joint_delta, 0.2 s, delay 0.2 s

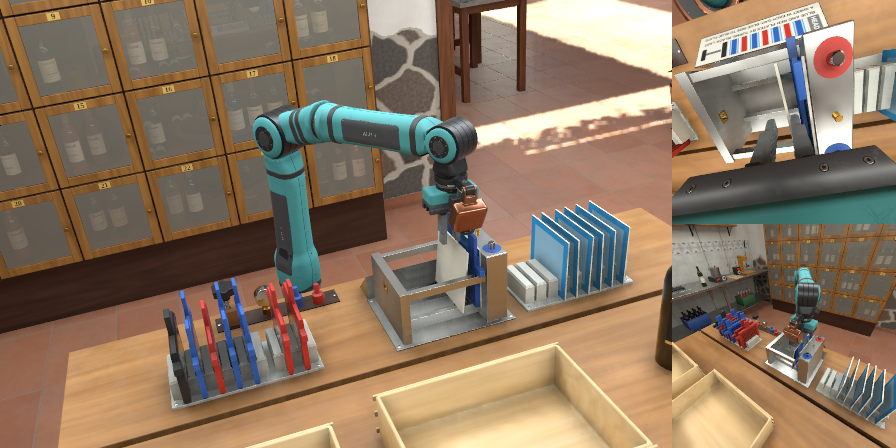R joints -42 -3 90 -3 95 30, 480 361 1084, 1 -6 -100, -20 98 -6, 20. Base. Camera 1771 101 1829, -89 1 -46, 7 99 -12

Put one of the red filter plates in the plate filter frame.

R531494460501543467500 B500500500
